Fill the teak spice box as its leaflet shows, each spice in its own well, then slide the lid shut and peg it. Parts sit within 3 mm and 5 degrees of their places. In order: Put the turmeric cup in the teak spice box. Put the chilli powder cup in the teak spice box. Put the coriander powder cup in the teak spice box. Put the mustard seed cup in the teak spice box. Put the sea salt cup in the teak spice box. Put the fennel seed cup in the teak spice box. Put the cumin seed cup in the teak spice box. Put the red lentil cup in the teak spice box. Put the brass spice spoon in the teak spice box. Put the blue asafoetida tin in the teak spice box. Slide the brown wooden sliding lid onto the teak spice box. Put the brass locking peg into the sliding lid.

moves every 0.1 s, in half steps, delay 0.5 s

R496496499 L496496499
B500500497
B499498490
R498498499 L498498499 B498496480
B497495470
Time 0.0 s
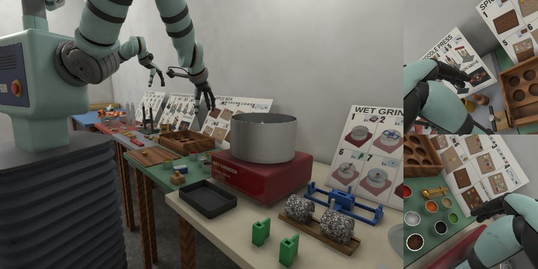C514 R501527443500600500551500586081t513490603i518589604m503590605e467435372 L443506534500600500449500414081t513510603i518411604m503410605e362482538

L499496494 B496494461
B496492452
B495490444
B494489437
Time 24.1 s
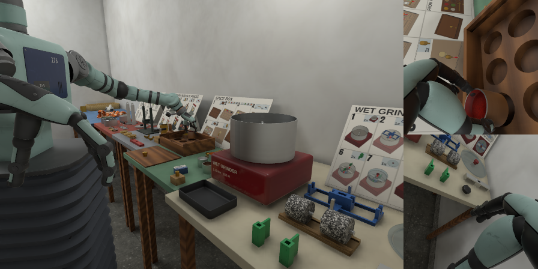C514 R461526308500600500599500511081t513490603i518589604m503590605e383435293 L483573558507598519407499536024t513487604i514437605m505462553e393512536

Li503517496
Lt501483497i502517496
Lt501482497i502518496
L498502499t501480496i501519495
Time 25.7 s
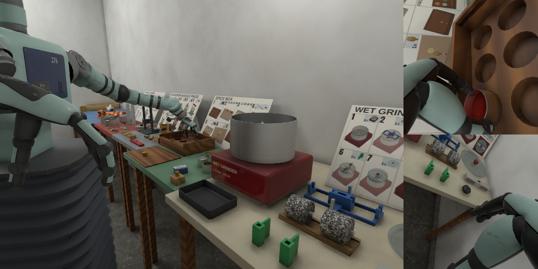C514 R461527308500600500599500511081t513490603i518589604m503590605e383435293 L484580558507598519407499536024t513487604i513437605m505462553e395516534

Lt500501500i500499500
Lt500501500i500499500
Lt500502500i500498500
Lt500502500i500498500
Lt500505500i500494500m500501504
Lt500503500i500495500m500500505
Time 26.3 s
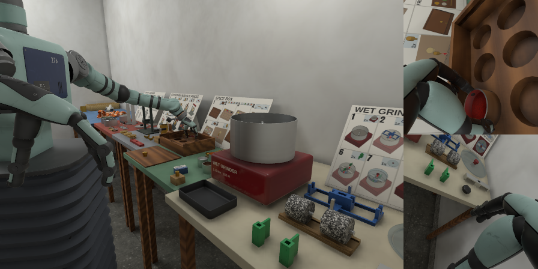C514 R461526308500600500599500511081t513490603i518589604m503590605e383435293 L484580558507598520407499536026t513487605i513436606m505462553e395516534

Lm500500505
Lm500500505
L498484499i499500500m500500504
L498462499m500500504
L504446491m500500502
L512440477498498499500
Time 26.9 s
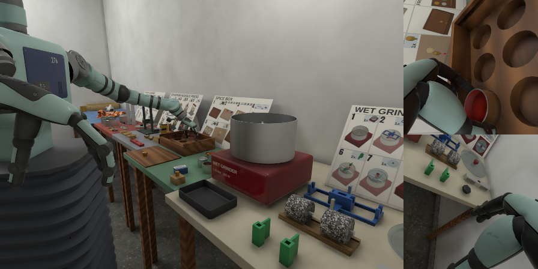C514 R461527308500600500599500511081t513490603i518589604m503590605e383435293 L484581558507598520407499536033t513492605i513430606m505463556e395516534

L526450457498494499500t500504500i500496500
L540472435500492500500
L552488419500492500500t500503500
L557494413500492500500
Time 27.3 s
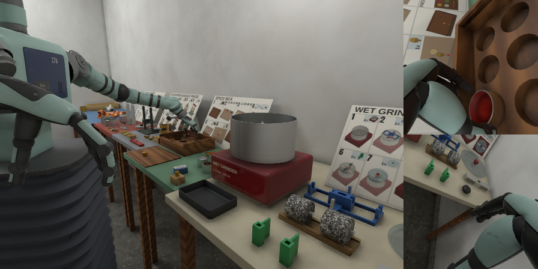C514 R461527308500600500599500511081t513490603i518589604m503590605e383435293 L484577558507598520407499536034t513493605i513429606m505463561e394514535

L555496411500492500500
L553496410500492500500
L555496411500490497500
L555496411500490497500
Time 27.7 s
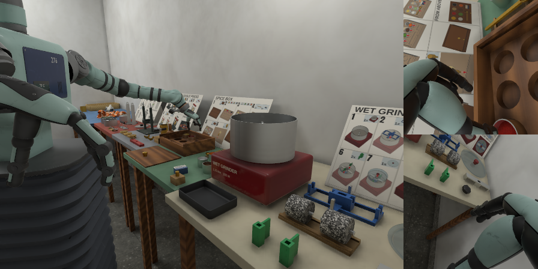C514 R461526308500600500599500511081t513490603i518589604m503590605e383435293 L490568549506598520405500532038t513495605i512426606m505463562e396509536

L555496411500492500500
L555498411500492500500
L553504415501492498500
L549518419501492498500
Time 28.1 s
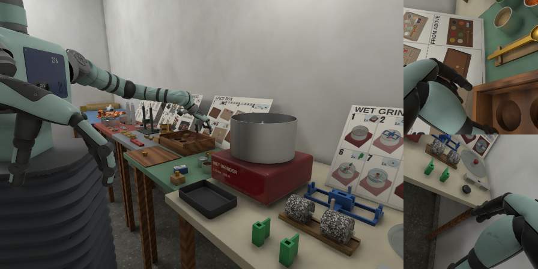C514 R461527308500600500599500511081t513490603i518589604m503590605e383435293 L503568529504598520403499526039t513496605i512425606m505463562e407512531

L539528437
L525528459
L511520478
hold
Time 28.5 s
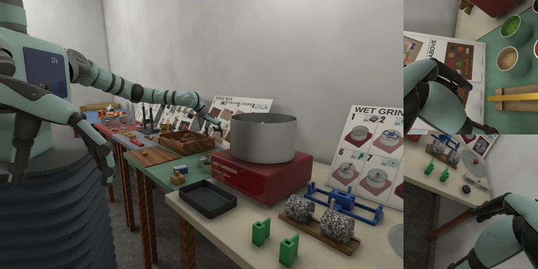C514 R461527308500600500599500511081t513490603i518589604m503590605e383435293 L517568507503598520402500518039t513496605i512425606m505463562e423517518

L497500500
hold
hold
hold
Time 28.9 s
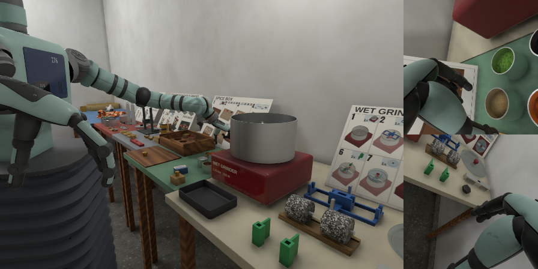C514 R461527308500600500599500511081t513490603i518589604m503590605e383435293 L525573496503598521401500516039t513496605i512425606m505463562e430519509

hold
L498498503
L496498505
hold
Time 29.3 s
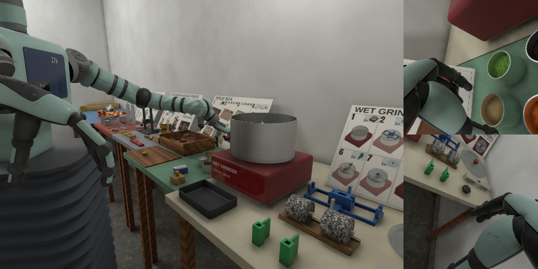C514 R461527308500600500599500511081t513490603i518589604m503590605e383435293 L525575495503598521401500516039t513496605i512425606m505463562e430520508

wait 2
L500514500
L500532500t500498500i500501500
L498532499t500496500i500503500
L497524500
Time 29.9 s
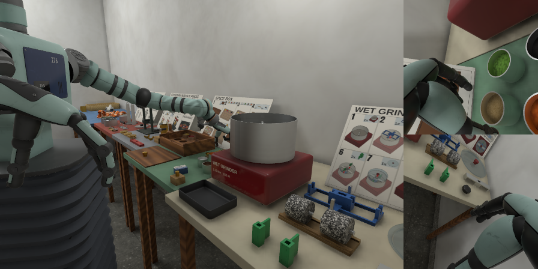C514 R461527308500600500599500511081t513490603i518589604m503590605e383435293 L525575495503598521401500516039t513496605i512425606m505463562e430520508

L497514500t500501500i500499500
Lt500496500i500504500
Lt500499500i500501500
Lt500497500i500503500
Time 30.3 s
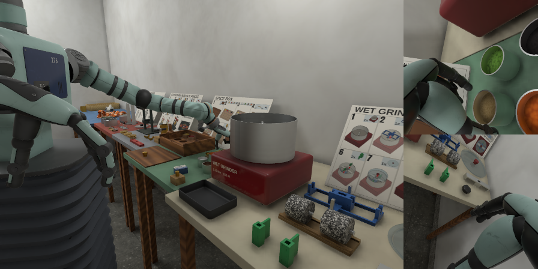C514 R461527308500600500599500511081t513490603i518589604m503590605e383435293 L525580495503598521401500516037t513495605i512426606m505463562e431522506

L499496502t501490499i501509499m500500498
Lt500497500i500504500m500500501
Lt500496500i500505500m500500501
Lt500496500i500505500m500500501
Lt500488498i501513498m500500498
